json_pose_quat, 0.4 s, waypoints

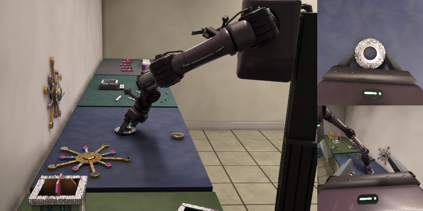R 329 -345 398, 40 91 -7, 85 -35 39, 110. L 588 -41 20, 53 -11 -84, -21 -98 0, 91. Base. Camera 36 1344 539, 28 -92 -27, -96 -29 3
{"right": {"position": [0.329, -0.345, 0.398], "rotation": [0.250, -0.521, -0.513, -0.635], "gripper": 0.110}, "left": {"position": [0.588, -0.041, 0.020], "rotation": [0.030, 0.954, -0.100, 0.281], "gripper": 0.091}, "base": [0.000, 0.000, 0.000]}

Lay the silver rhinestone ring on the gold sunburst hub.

{"right": {"position": [0.330, -0.346, 0.398], "rotation": [0.251, -0.521, -0.513, -0.635]}, "left": {"position": [0.588, -0.042, 0.020], "rotation": [0.028, 0.954, -0.100, 0.280], "gripper": 0.081}}
